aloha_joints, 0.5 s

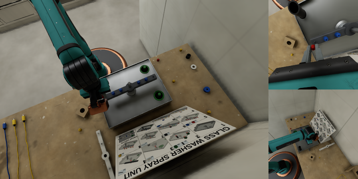R joints -13 -15 113 0 82 14, 492 99 148, 0 -1 -100, 2 100 -1, 15. Camera 725 220 712, -36 6 -93, 29 95 -6
[-0.230, -0.257, 1.972, -0.008, 1.427, 0.247, 0.14]

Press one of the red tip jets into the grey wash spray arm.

[-0.246, -0.262, 1.992, -0.002, 1.413, 0.263, 0.00]
